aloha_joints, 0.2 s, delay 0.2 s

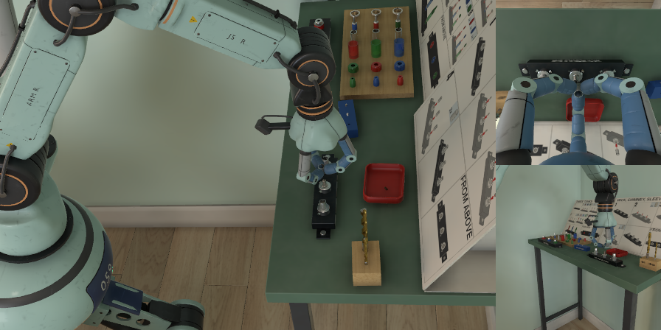R joints -8 20 97 -2 52 -49, 478 70 56, 1 0 -100, 53 85 1, 6, tips 0 -11 132, 10 6 132, -9 5 132. Torso joints 191. Camera 552 -797 958, -16 70 -70, 99 8 -15
[-0.143, 0.349, 1.700, -0.029, 0.902, -0.852, 0.04, 0.000, -0.011, 0.132, 0.010, 0.006, 0.132, -0.009, 0.005, 0.132, 0.191]

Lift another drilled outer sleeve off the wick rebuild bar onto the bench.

[-0.270, 0.317, 1.723, -0.058, 0.917, -0.709, 0.03, 0.000, 0.004, 0.119, -0.011, -0.007, 0.111, 0.011, -0.007, 0.112, 0.191]
